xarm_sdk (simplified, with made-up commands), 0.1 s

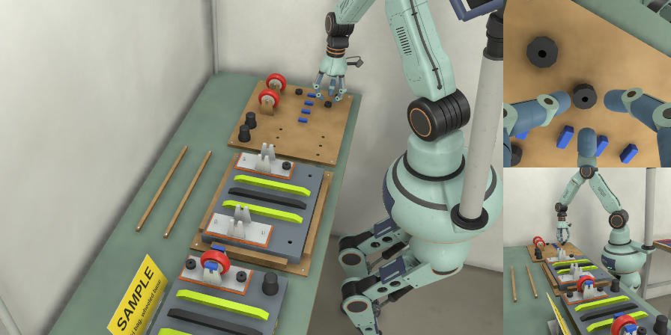R 215 -347 45, 3 14 -99, 26 96 14, 35, tips 0 -25 146, 22 12 147, -22 12 147. Base. Camera 384 1141 1074, 5 -73 -68, -100 -7 1
arm.set_servo_cartesian([215.4, -347.2, 45.1, 171.9, -0.6, 164.9])
arm.set_gripper_position(206)
arm.move_thumb(0.0, -25.1, 146.4)
arm.move_index(22.3, 12.4, 146.9)
arm.move_middle(-21.9, 12.5, 146.8)
base.move(0.0, 0.0, 0.0)

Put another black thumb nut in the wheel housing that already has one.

arm.set_servo_cartesian([215.3, -346.2, 25.1, 171.9, -0.6, 164.9])
arm.move_thumb(0.0, -24.7, 146.3)
arm.move_index(22.3, 12.5, 146.9)
arm.move_middle(-22.1, 12.5, 146.8)
base.move(0.0, 0.1, 0.0)
